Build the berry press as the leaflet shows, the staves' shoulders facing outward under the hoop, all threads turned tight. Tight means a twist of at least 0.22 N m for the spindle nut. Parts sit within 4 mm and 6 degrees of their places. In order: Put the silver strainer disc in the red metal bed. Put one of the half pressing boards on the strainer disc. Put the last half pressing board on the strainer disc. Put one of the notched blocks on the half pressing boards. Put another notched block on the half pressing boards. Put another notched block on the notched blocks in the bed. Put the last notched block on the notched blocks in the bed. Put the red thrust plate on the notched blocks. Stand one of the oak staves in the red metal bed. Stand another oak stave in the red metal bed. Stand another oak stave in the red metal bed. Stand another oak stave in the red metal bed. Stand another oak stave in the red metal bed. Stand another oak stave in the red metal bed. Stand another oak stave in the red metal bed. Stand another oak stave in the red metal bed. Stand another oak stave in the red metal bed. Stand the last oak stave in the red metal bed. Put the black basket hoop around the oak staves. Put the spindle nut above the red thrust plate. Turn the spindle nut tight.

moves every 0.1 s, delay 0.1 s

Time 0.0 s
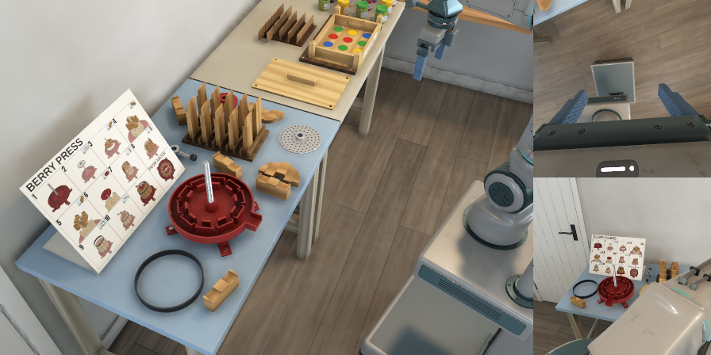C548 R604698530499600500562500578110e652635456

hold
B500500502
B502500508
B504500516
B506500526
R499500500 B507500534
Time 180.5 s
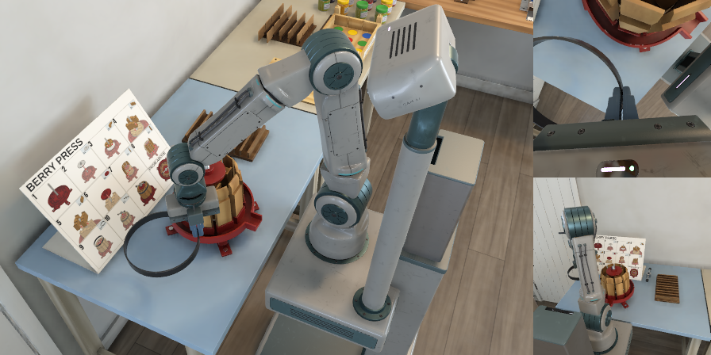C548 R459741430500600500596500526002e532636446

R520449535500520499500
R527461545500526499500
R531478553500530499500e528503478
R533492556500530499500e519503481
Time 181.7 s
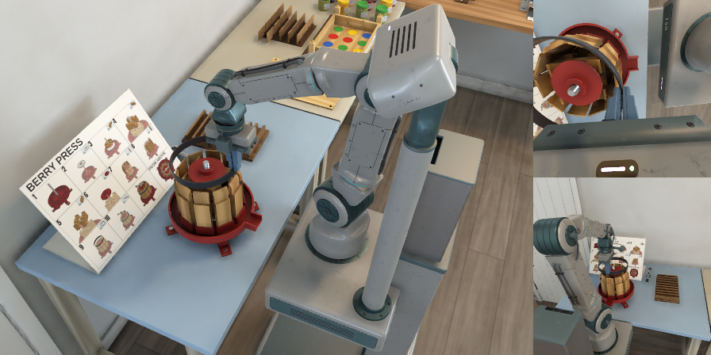C548 R480726465504600498591496460002e553636434

hold
R500505502501500501500
R500511502
R500513502501500501500
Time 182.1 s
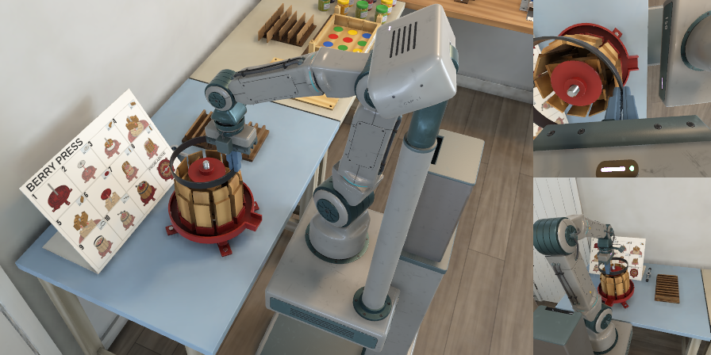C548 R480727465504600498591496459002e552636434

R500512501
R501511500
R500511500500500499500
R500510500499500498500
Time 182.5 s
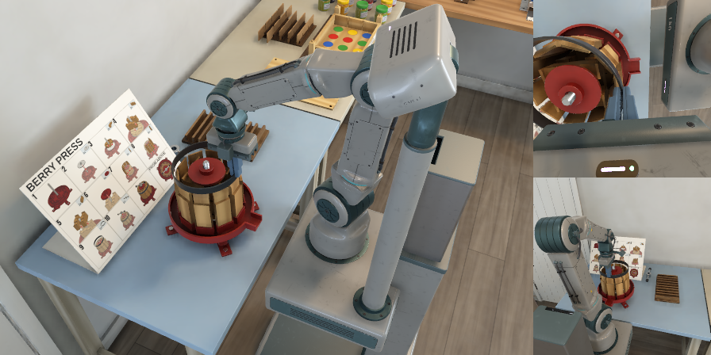C548 R480732466503600499591496459002e551636435

R499508500498500496500
R499504500498500496500
R499502500497500494500
R499502501497500493500
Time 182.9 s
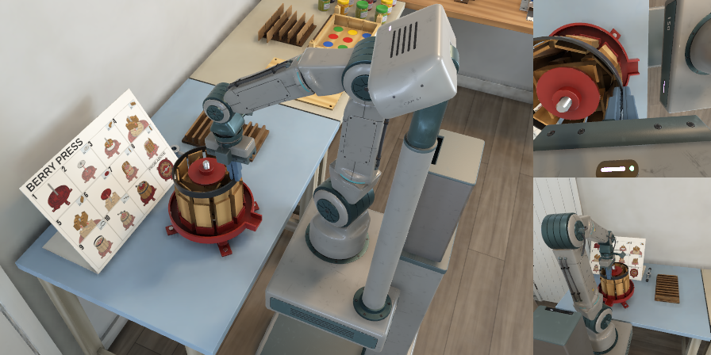C548 R480735466508600497591491459002e547636439

R499502502496500492512
hold
R500501501
hold
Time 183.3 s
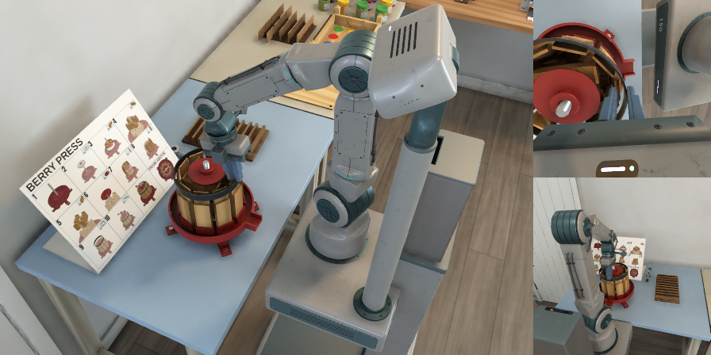C548 R479736466517598493590482460014e541635444

hold
hold
hold
hold
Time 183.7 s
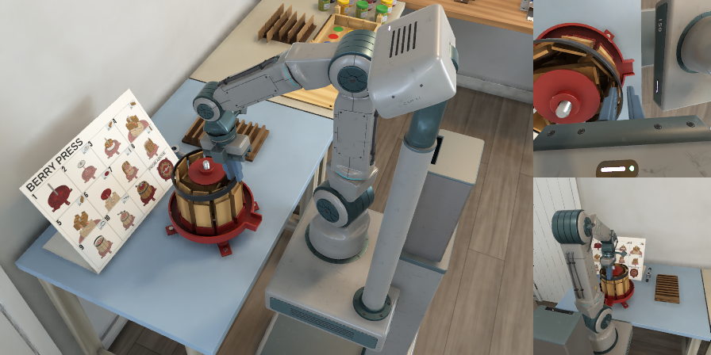C548 R479736466517598493590482459014e541635444

hold
hold
hold
R499492502501496501497
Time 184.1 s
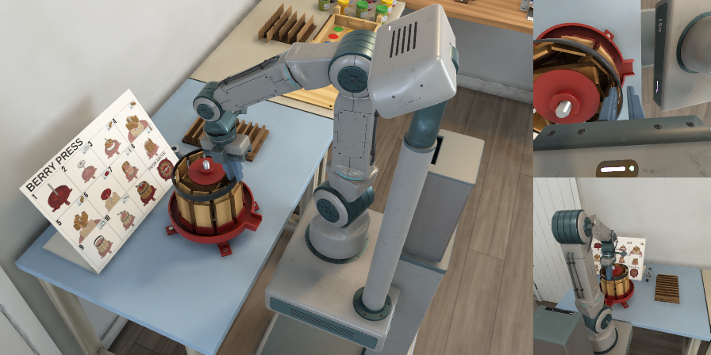C548 R479736466517598493590482459014e541635444

R499484507501490503494
R502485516502478507500
R505493525502468510493
R507502527501464510500
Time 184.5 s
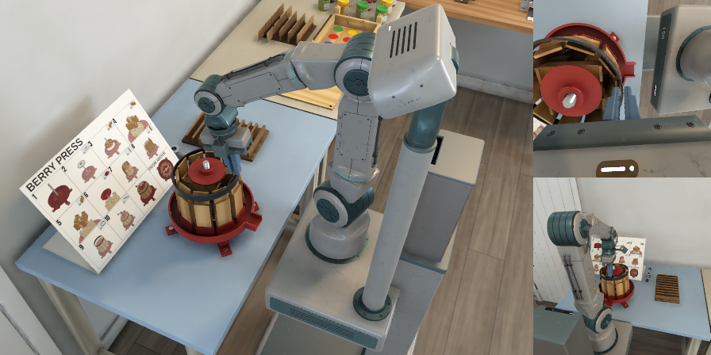C548 R479731469513599497595487473007e545635441

R507508523500467509500
R505513515500477507500
R502515507500488504500
R501515502500495501500
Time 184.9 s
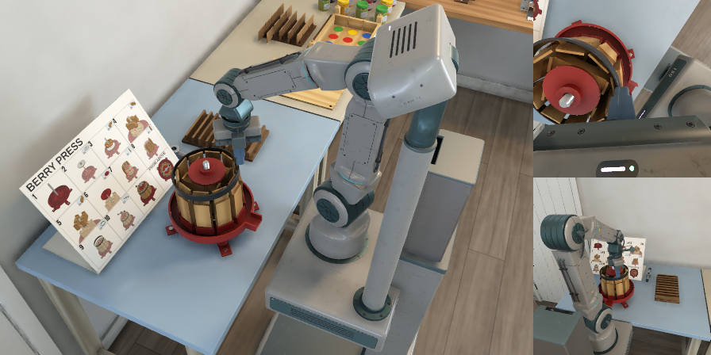C548 R482734478500600500599500516000e549636439

R502515500
R502515500
R503513500
R502510500
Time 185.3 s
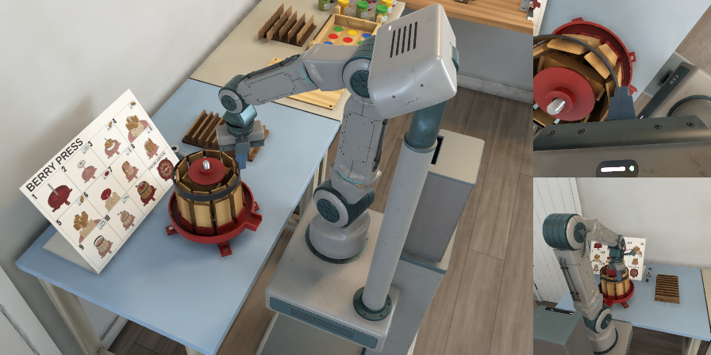C548 R483739479499600500598501521000e548635440

R501508500
R500507500
hold
R500502500
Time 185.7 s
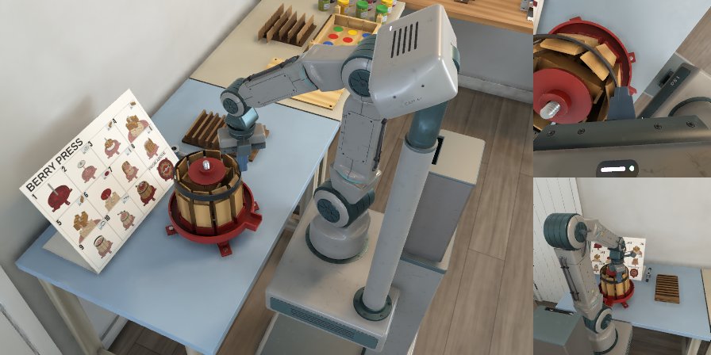C548 R483741479499600500598501521000e547635441

R500496500
R500490500
R500486500
R500489500
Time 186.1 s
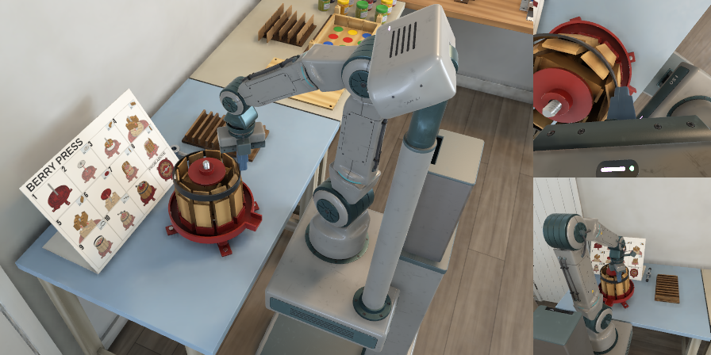C548 R483739479499600500598501521000e548636440

hold
hold
hold
R499489499500498500500
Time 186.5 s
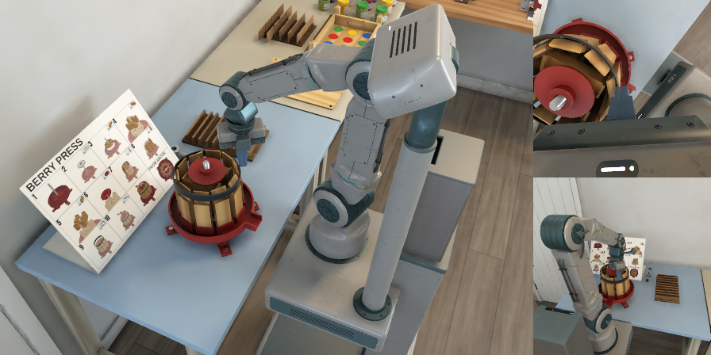C548 R483736479499600500598500520000e549636439

R496477498500495500500
R485470493500490500500
R473473486500485500500
R458486478500480500500
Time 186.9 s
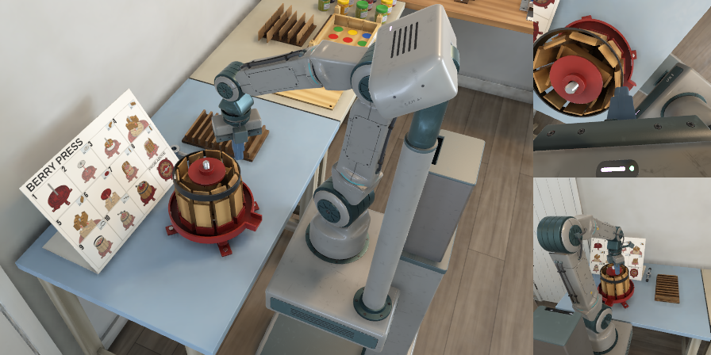C548 R479727477499600501595500530000e551636437

R448501472500477500500
R443513470500476500500
R444519470499476500500
R451522473499479501500
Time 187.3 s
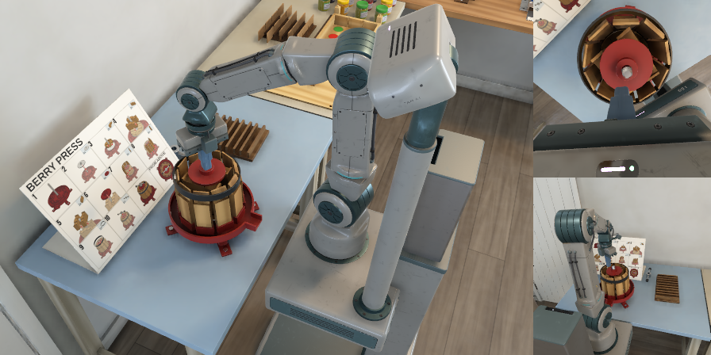C548 R459728465500600501581500558000e540635445

R460522478500484501500
R475520487500490501500
R488518493500495500500
R497516497
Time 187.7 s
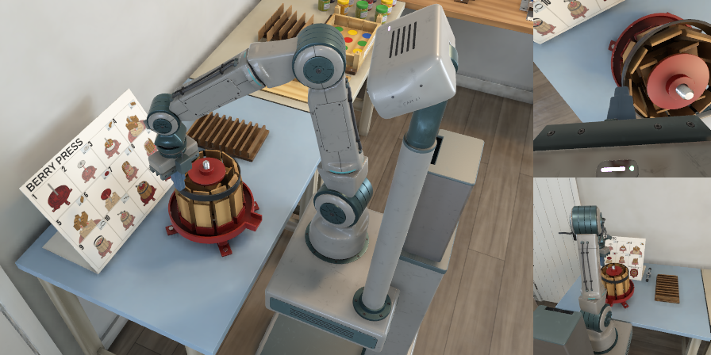C548 R445736457500600500568500574000e524638453

R501514498
R502512499
R501509500
R500507501
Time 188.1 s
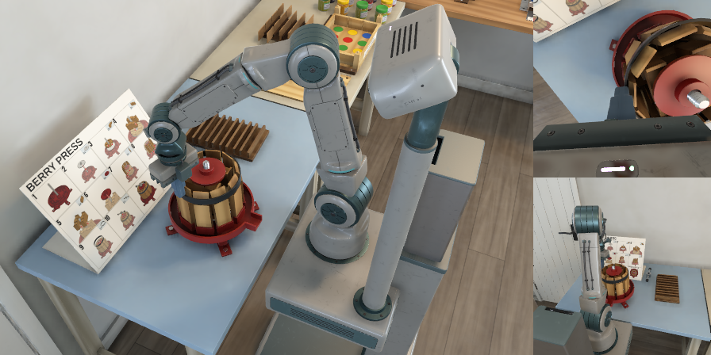C548 R445741457500600500567500574000e521639455

hold
R500501501
R500495501
R500489501
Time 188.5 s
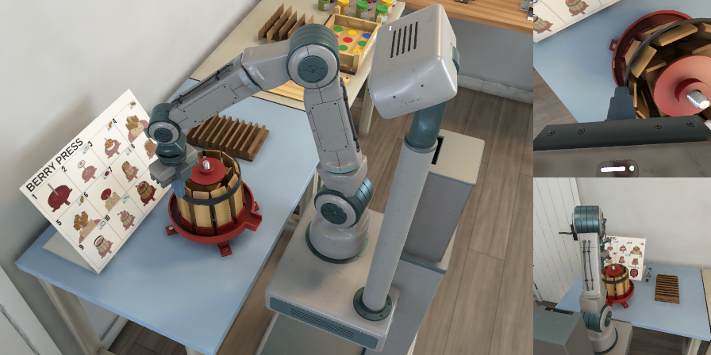C548 R445741457500600500567500574000e521639455

R500485500
R500489500
R500495500
hold
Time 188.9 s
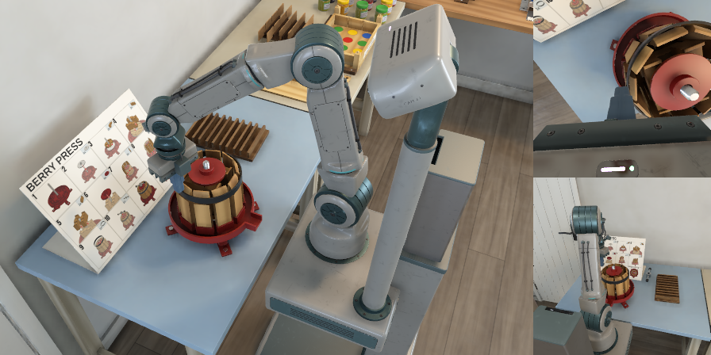C548 R445736457500600500567500574000e523638454

hold
R505493500500501500500
R511486499500504500500
R527484498500508500500
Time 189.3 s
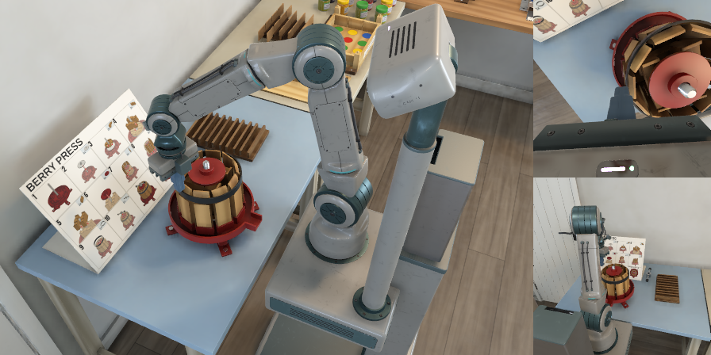C548 R446734457500600500568500573000e524638453

R541488497500512500500
R551494496500514500500
R551501495500515500500
R540513496500513500500
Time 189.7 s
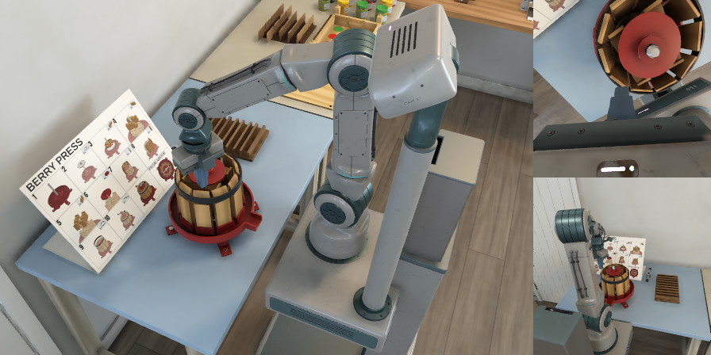C548 R463730455499600500579501561000e539635445

R526522498500511500500
R513523499
R505518500500503499500
R500512499
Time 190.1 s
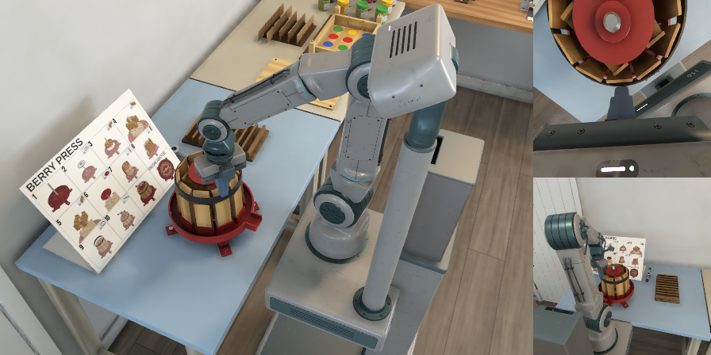C548 R472738454499600500586501550000e548636440

R498509498
R499507497
R500508499
R499509499
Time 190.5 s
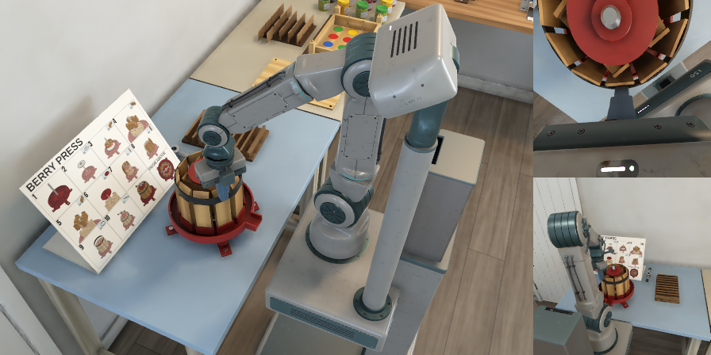C548 R472741454499600501587500549000e545635441

hold
R500503499
R500496499
R500489500
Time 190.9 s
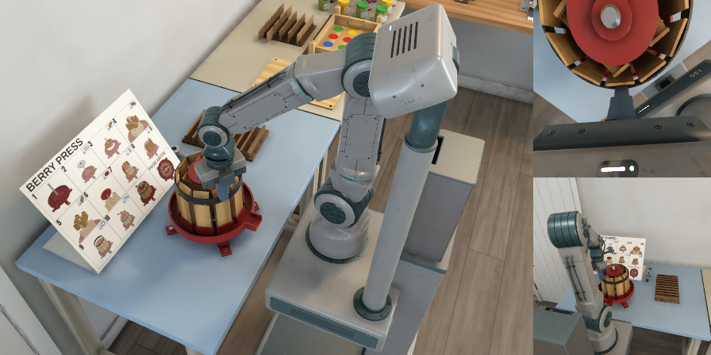C548 R472741454499600501587500549000e545635441

R500484500
R499489500
hold
hold
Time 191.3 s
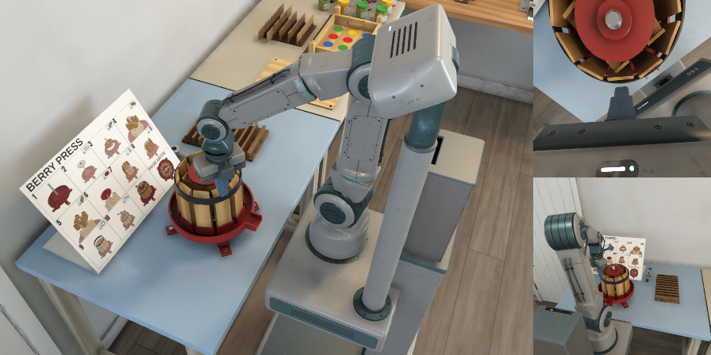C548 R472736454500600500587500550000e548636440

hold
hold
R500489501500499500500
R499477503500498500510
R495467511500496500506
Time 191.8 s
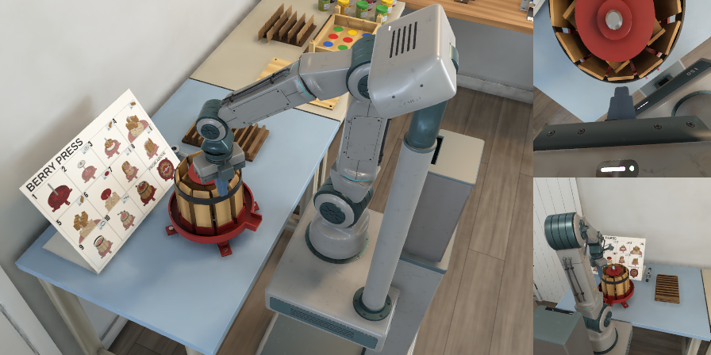C548 R472735454500600500587500550000e548636440

R490466522500494500500
R483476538500493500500
R478491550500492500508
R474507556500491500500
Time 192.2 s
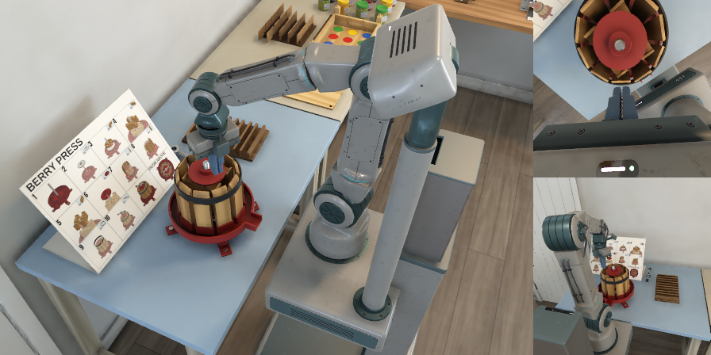C548 R468722462499600500583501556002e548636440

R474517558500490500503
R475523557500489500500
R475527556501488500504
R474529555501488500500
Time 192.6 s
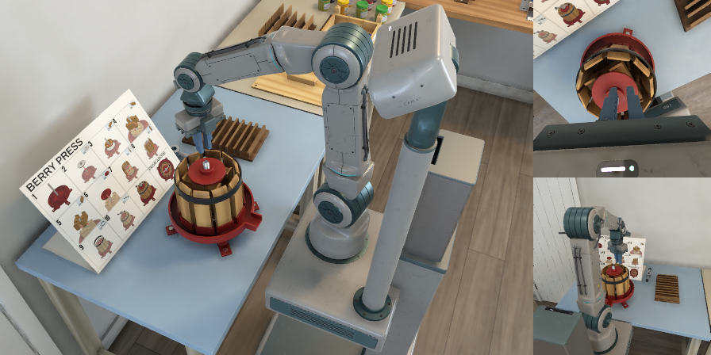C548 R457727485500600500574500567013e532636453

R475529555501489501504e464516543
R475531554500489501500
R477533553500489501503
R477538550501489501500
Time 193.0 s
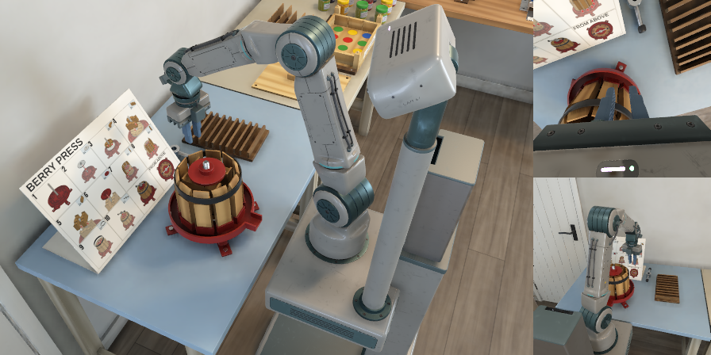C548 R447739507500600500562500578021e517643470

R478542547501489501503
R480547541500490500500
R483551534500491500500
R488551524501492501500
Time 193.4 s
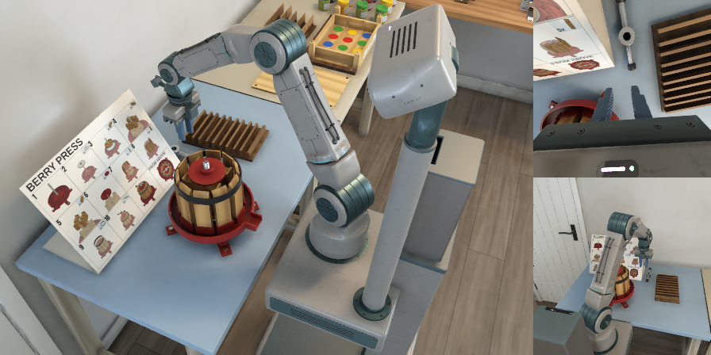C548 R438756527500600500550500587027e504654486

R493546514501494501500
R497534506500496501500
R498523502500498500503
R499511500
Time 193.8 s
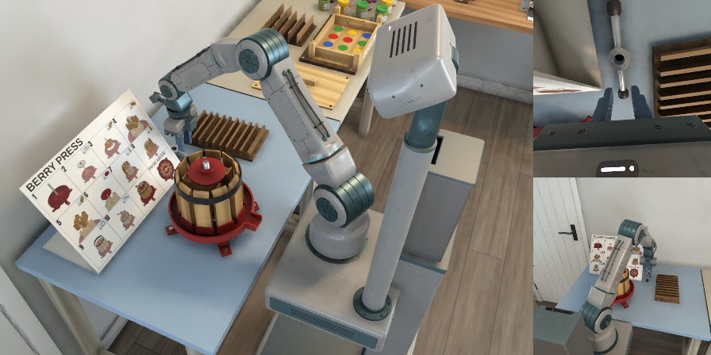C548 R435774534500600500542500591027e496665496

hold
hold
R500500500
hold
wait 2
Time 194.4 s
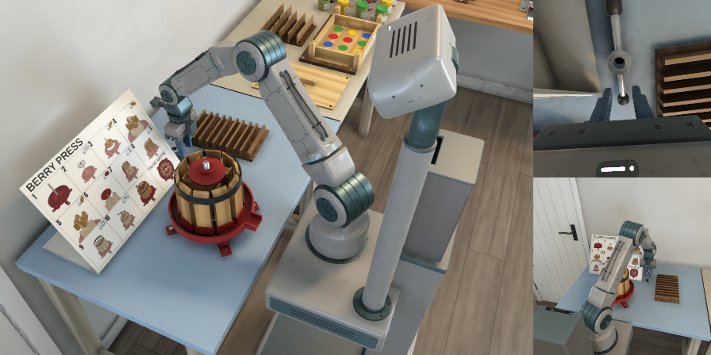C548 R435777534500600500541500591030e495667496

R500513500
R501524500
R501522499
R500510500
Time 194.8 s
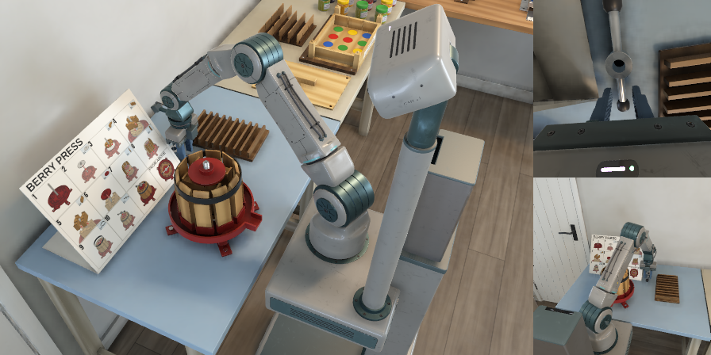C548 R435783534500600500542500591030e493669498

hold
R500501500
R500500500500500501470
hold
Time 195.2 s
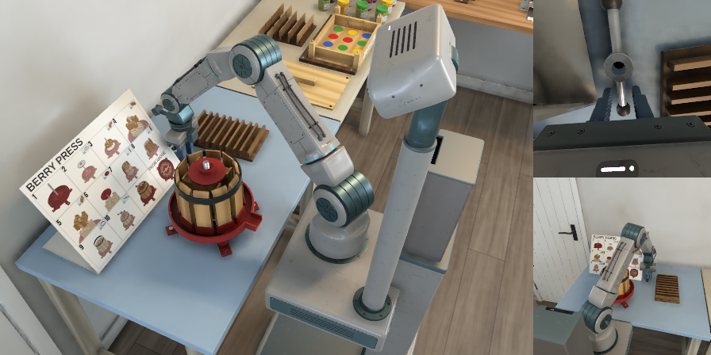C548 R435784534500600500542500591030e493670498

hold
hold
R501499499
R507500498
R514500495
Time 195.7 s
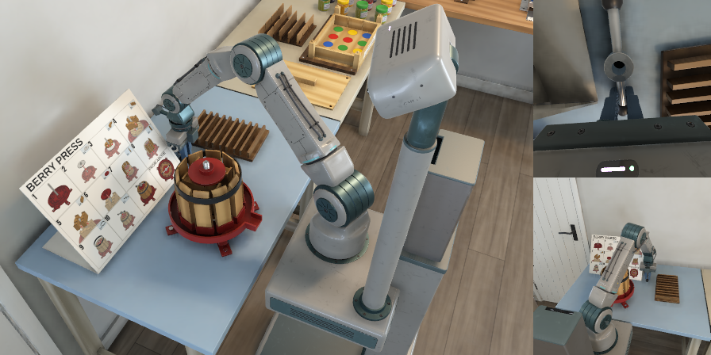C548 R435784534499600500542500591011e493670498

R523500493
R528500491
R528500491
R525500492
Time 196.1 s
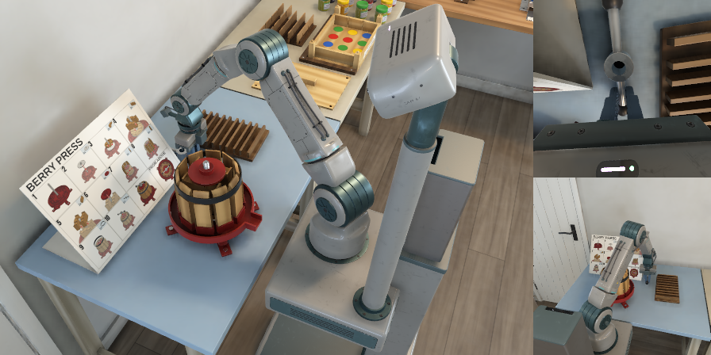C548 R443784531499600500542500591011e497665497

R517500494
R510499497500500499540
R503500499500500499540
R501500499500500500534
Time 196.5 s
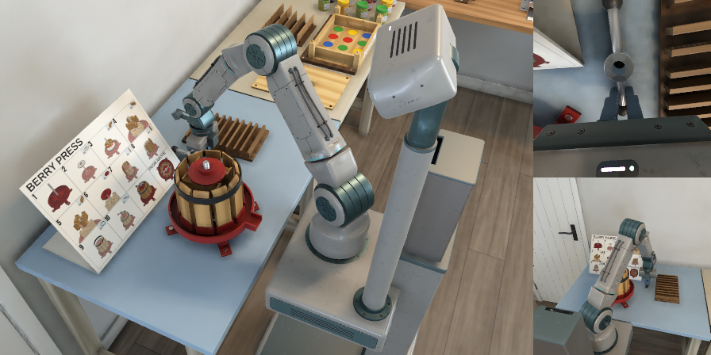C548 R450784529499600500542500591022e501662496

R500500500
R499499501
R492499504
R484499507
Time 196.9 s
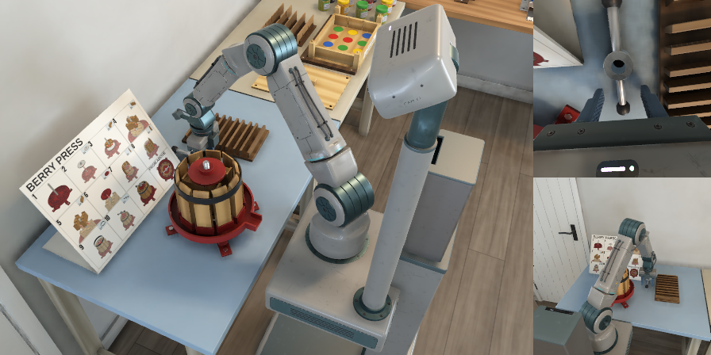C548 R450784529499600500542500591056e501662496

R479499509
R479499510
R484499508
R490499505
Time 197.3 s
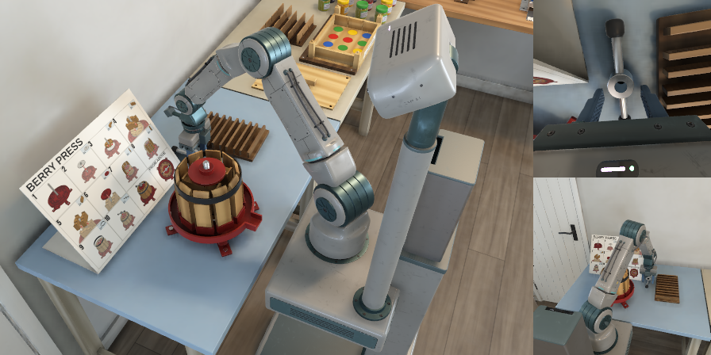C548 R443784532499600500542500591056e497665497

hold
R499500500
hold
hold
R499500501
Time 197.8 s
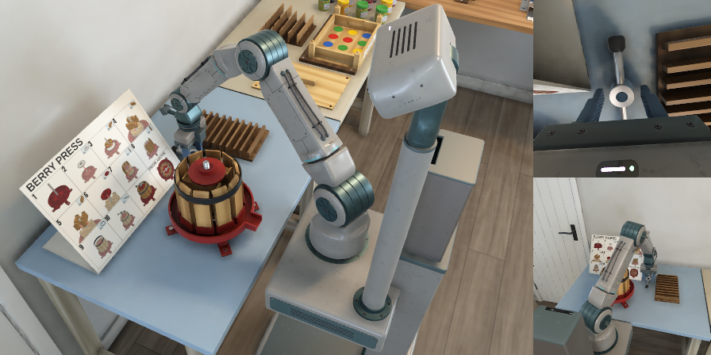C548 R440784533499600500541500591056e496667498

R499500501500500500460
R499500500500500500460
R500500500500500500460
R500500500500500500465
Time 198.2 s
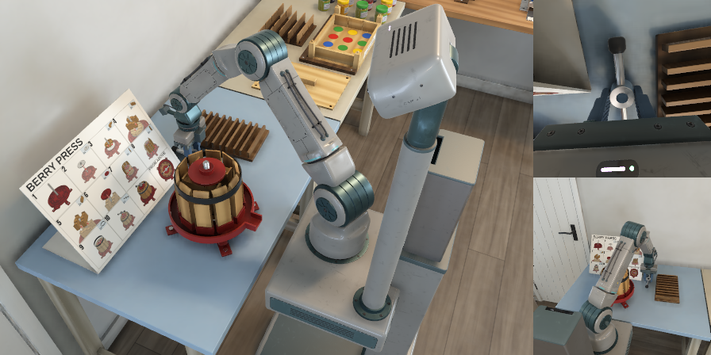C548 R440784534499600500542500591035e496667498

R500498500
R500489500
R500475499
R501457496
R502444492
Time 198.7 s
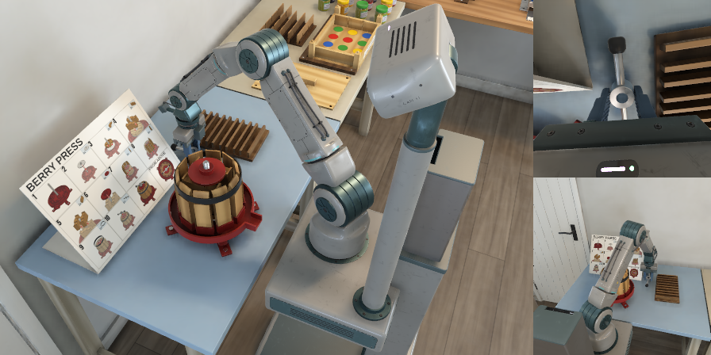C548 R440780533499600500541500591035e497665496

R505437485500497500500
R507437479500493500500
R510442472500481500500
R511448467500468500500
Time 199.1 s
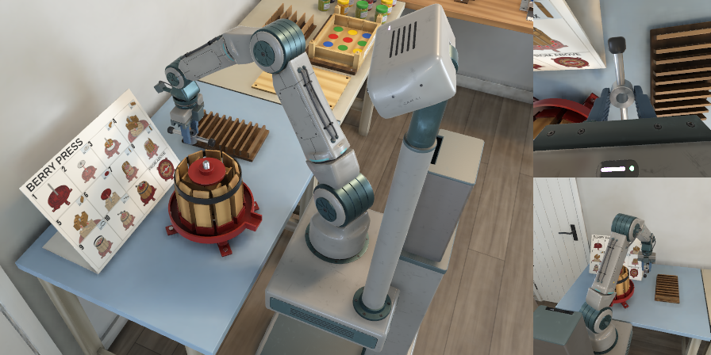C548 R442756528499600500538500593035e506653487

R512454463500459499500
R513459461500456499500
R513464458500454500500
R514467457500454500500
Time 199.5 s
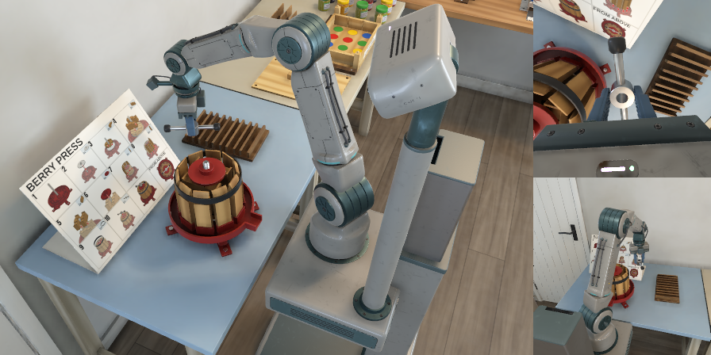C548 R447737514499600500487500599035e518644475

R515470455500454500500
R515472455500454500500
R515474453500455500500
R516476452500457499500
